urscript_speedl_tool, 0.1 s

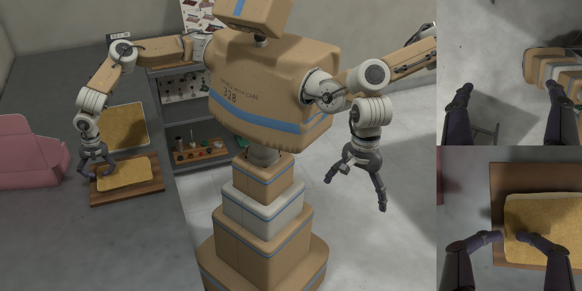R -466 867 1003, -8 100 -1, 96 8 25, 20, tips 0 -19 130, 0 18 131. L 296 689 693, 0 100 0, -71 0 70, 126, tips 0 75 146, 0 -74 147. Base. Camera 904, -4 60 80, 100 6 0

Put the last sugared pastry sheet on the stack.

speedl(in_tool([0.004, -0.047, 0.010, 0.18, 0.04, 0.00]), a=5) # right
rq_move(213) # right
set_thumb([0.000, 0.000, 0.000]) # right
set_index([0.000, 0.000, 0.000]) # right
speedl(in_tool([0.000, 0.000, 0.000, 0.00, 0.00, 0.00]), a=5) # left
rq_move(0) # left
set_thumb([0.000, 0.000, 0.000]) # left
set_index([0.000, 0.000, 0.000]) # left
set_base([0.000, 0.000, 0.00])
